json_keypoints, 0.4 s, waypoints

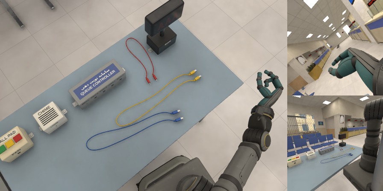R 281 -346 461, 96 -26 -1, -26 -96 7, 2, tips 14 28 103, 14 50 103, 5 37 62. Base. Camera 190 163 1183, 30 -18 -94, -52 -85 0
{"arm": {"points": [165.7, -314.0, 462.0, 284.4, -334.9, 460.2, 278.5, -356.5, 461.6], "thumb": [13.5, 28.0, 102.8], "index": [13.9, 49.6, 103.4], "middle": [5.2, 36.5, 61.8]}, "base": [0.0, 0.0, 0.000]}

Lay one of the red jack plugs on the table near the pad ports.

{"arm": {"points": [168.9, -314.7, 463.3, 288.9, -330.1, 459.4, 280.9, -360.7, 462.0], "thumb": [12.4, 22.0, 104.2], "index": [12.2, 56.8, 105.5], "middle": [5.2, 36.5, 62.6]}}
